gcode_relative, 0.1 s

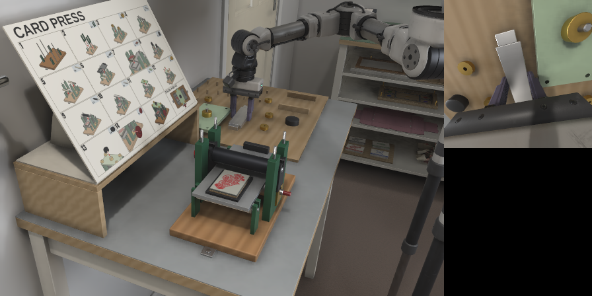R 712 -22 22, 0 -1 -100, 100 3 0, 39. Base. Camera 357 1095 550, 30 -82 -48, -93 -37 4

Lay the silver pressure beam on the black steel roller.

G91 G1 X-0.5 Y2.8 Z10.5 A0.0 B0.0 C0.7 S25.5
